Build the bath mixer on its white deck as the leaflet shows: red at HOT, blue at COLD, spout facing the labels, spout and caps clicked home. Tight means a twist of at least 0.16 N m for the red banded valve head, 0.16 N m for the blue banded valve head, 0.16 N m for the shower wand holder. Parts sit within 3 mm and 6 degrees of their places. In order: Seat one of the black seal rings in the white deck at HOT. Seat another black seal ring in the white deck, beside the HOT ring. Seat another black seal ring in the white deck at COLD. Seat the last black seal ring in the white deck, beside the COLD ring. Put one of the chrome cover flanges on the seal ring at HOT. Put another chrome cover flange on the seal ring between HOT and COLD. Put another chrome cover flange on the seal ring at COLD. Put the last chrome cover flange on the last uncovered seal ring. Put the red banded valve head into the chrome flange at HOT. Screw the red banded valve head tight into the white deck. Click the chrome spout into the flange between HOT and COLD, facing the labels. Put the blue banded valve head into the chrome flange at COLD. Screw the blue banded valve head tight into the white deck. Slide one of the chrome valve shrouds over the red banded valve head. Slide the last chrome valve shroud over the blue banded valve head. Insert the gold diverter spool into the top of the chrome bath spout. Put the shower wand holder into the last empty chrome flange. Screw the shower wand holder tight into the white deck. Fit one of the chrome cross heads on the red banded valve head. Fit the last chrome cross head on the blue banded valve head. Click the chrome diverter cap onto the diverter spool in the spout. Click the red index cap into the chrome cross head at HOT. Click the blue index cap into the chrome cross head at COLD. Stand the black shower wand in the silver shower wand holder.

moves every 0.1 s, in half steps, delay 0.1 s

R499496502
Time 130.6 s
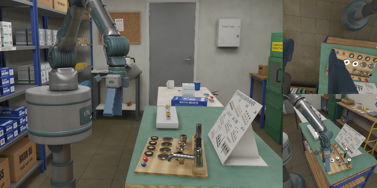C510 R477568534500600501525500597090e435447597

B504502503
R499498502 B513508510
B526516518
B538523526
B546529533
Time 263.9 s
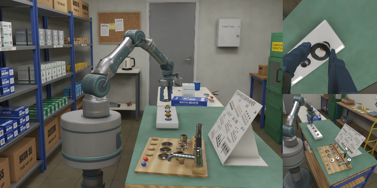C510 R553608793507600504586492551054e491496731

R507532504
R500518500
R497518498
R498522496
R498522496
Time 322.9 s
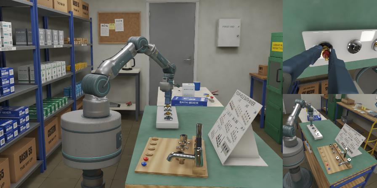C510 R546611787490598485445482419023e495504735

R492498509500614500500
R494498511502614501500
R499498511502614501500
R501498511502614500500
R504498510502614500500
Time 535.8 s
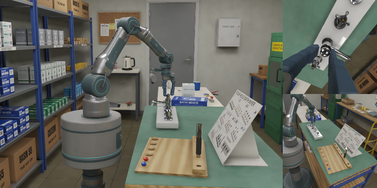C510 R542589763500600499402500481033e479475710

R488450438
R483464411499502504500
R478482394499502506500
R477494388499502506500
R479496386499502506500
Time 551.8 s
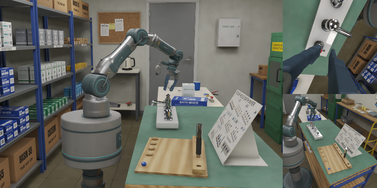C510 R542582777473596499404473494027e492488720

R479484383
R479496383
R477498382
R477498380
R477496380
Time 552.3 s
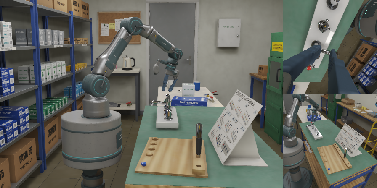C510 R537581747473596499404473494027e484475703

R479496381
R479498381
R479498381
R479498381
R479498381
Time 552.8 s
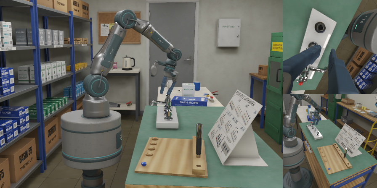C510 R532581717472596499404472494027e476467689

R479498381
R479498381
R477498380
R477498380
R479498381
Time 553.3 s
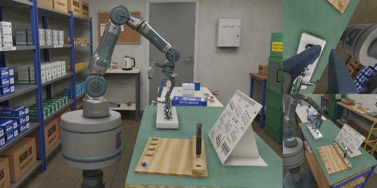C510 R526581686472596500404472494027e468463677

R479498381
R479498381
R479498381
R479500381
R479498381
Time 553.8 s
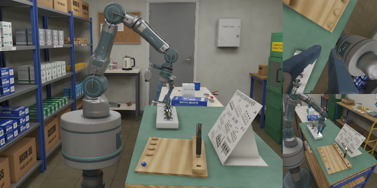C510 R521581656472596500404473494027e464462669

R479498381
R479498381
R479500381
R479500381
R477498380
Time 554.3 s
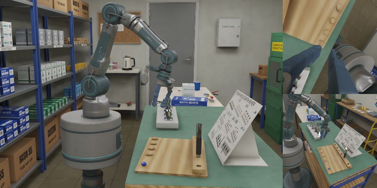C510 R516581625473596500404473494027e465463659

R477498382
R477498382
R479500383
R479502383
R479512385496498500500
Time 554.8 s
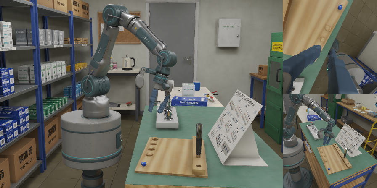C510 R511581594472596500404473494027e468467646

R479522387
R481540391
R483556399
R484572411
R485582419
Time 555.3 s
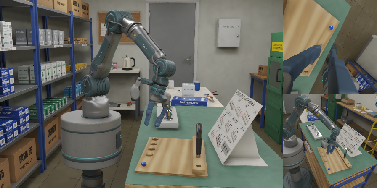C510 R506593567473596500404473494027e474477628

R485588427
R486584435
R491566451496500500500
R494544468
R497520486
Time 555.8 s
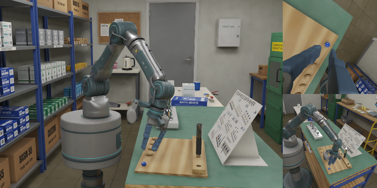C510 R504611552472596499404472494027e479490613

hold
hold
hold
hold
R500498504
hold
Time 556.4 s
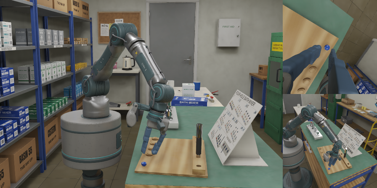C510 R504612552472596498404472494027e479490613

hold
hold
R486516503
R474534502
R472546502
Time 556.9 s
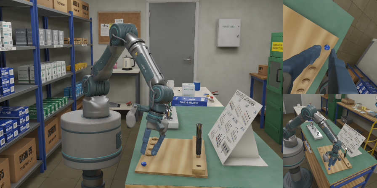C510 R501616552472596498404472494027e479491612

R480546501
R490540503
R498528504500500500500
R502514502
R504504502
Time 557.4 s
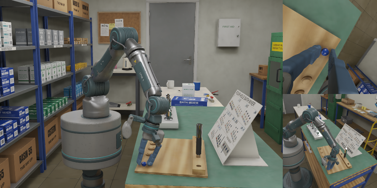C510 R499625552472596499404472494027e480496608

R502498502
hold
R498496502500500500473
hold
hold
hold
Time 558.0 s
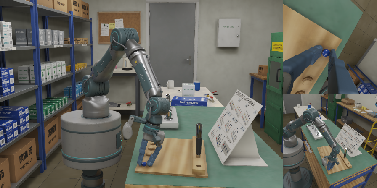C510 R500626552472596499404472494020e480496608

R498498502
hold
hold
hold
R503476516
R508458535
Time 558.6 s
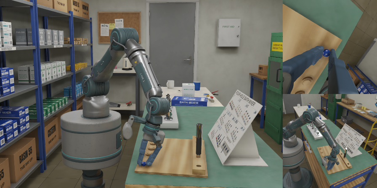C510 R500625553472596499404472494020e480495609

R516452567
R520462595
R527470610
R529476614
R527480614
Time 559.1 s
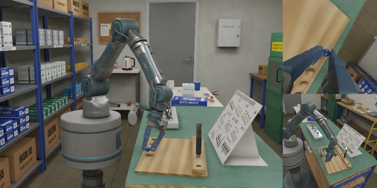C510 R506615576472596497404472494020e481483624

R527480614
R527480614
R529480616
R528480616
R527480614
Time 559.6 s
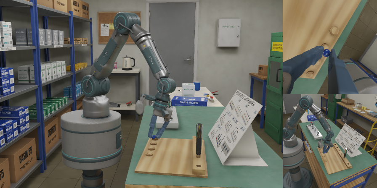C510 R513611606472596497404472494020e482475641

R527480614
R528480616
R528480616
R529480616
R526482616
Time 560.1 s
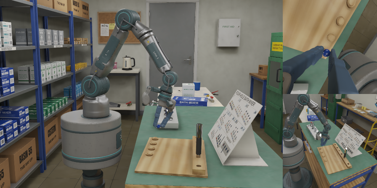C510 R520606635472596497404472494020e482471657

R528480616
R528480616
R528480616
R529482614
R529482614
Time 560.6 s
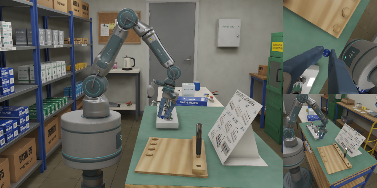C510 R527602665472596497404472494020e482469671

R528480616
R529480616
R527480614
R527482614
R529482614
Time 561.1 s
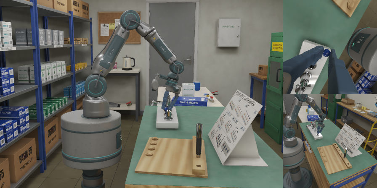C510 R534597694472596497404472494020e484471683

R529482614
R529480614
R527480614
R527482610
R525484602
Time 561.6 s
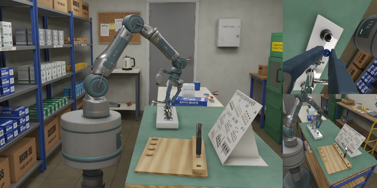C510 R542592724472596497404472494020e489476696

R519486579
R513490553
R506492524
R502496506
hold
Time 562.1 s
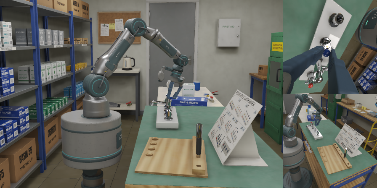C510 R545590736472596498404472494020e491479701

hold
hold
hold
R498498496
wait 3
R486516497502500498500
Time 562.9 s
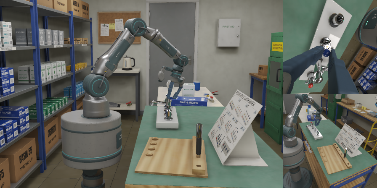C510 R545591736472596498404472494020e491479701

R476536496
R474544496
R482540497
R490530497
R496518498
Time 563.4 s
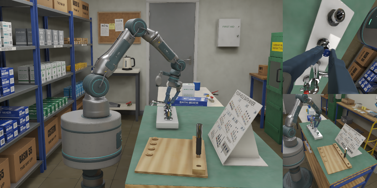C510 R541600735473596499404473494020e492480702

R498512498
R498510498
R496512496
R496514496
hold
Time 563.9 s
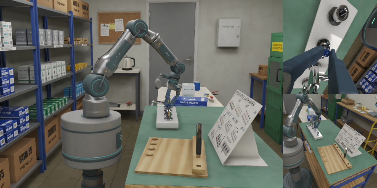C510 R541602736474596499404474494020e493480703

hold
R496508496
R496502496
R496498496
R496494496
hold
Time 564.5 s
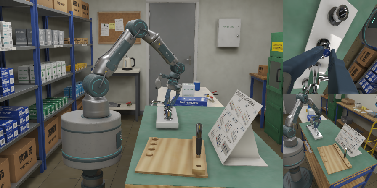C510 R541602736473596499404473494020e493480703

hold
R498494496500500500510
R498494496500500500507
hold
R498496498
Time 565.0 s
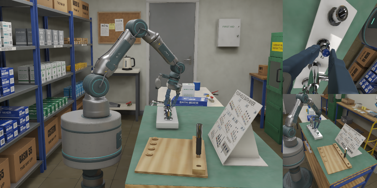C510 R541602735473596499404473494027e493480702

hold
hold
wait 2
R496478496
R497458490500500500509
R501450454500500498500
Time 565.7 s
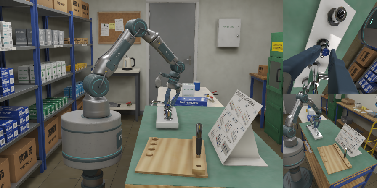C510 R541598735473596499404473494028e491478701

R505454416500500496500
R509464390500500496500
R509474384500500496500
R509484382498500496500
R509486380498500494500
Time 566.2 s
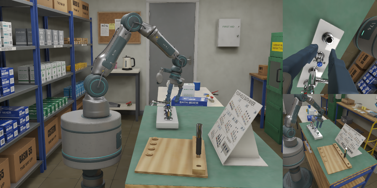C510 R543590709476597500403476494036e485472688

R509484380498500494500
R509484380498500494500
R509486380498500494500
R509486380498500494500
R509486380498498494500
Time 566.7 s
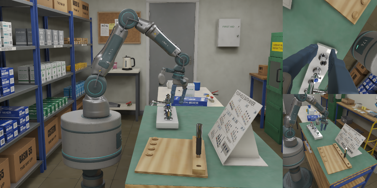C510 R546587678482598501402482494036e481468675

R511486380
R511486380496500496500
R510486380496500494500
R508484380498500494500
R510484380498500494500
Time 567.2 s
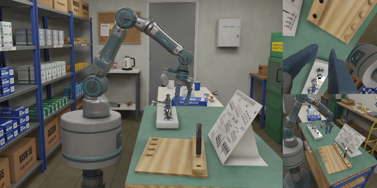C510 R549583647486599501401486493036e480468664

R510486380498500494500
R509488382498500494500
R510486382498500494500
R511486382496500494500
R511486382496500494500
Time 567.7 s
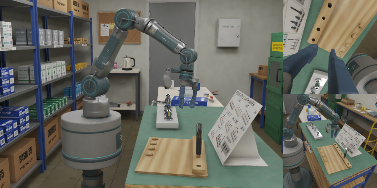C510 R552580617492600501401492494036e482472652

R509486382498500494500
R510486382
R509486384498500494500
R509486384498500494500
R509484386498500494500
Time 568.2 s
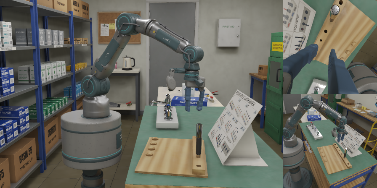C510 R555577586496600501400496493036e486479637

R509486388496500494500
R509488396
R505488422498500496500
R503492448
R501494478
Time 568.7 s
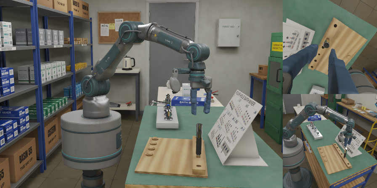C510 R558574562500600501400500493036e489489624

R498496494
hold
hold
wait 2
R498498506
R497496508
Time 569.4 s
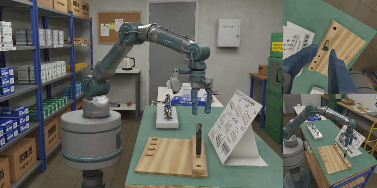C510 R558574561500600501400500493036e489489624

hold
hold
R498498502
R498500502
R498514504
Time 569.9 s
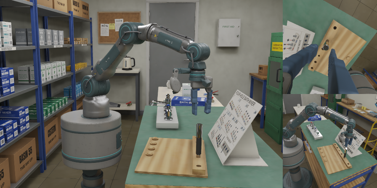C510 R558574562500600501400500493036e489489624

R496532506
R496544506
R496546506
R498540504
R498534502
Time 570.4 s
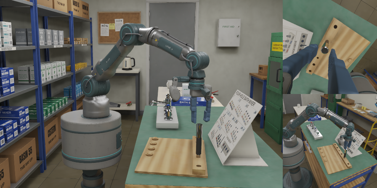C510 R557585562500600501400500493036e491491623

R498526502
R498522504
R502512504
R504504502
R504498502
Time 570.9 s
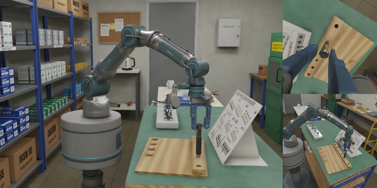C510 R558590562500600501400500493036e492493622

hold
hold
R498496502498500498464
hold
hold
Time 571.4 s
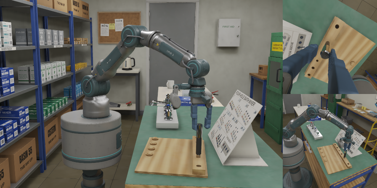C510 R558590562501600500400501493036e492492622

hold
hold
hold
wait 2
R498480502
R498462504
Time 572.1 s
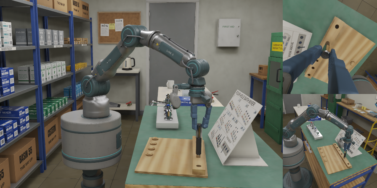C510 R558589562500600500400500493025e492492622

R497448510
R496448524
R494452558
R490460590
R487468609
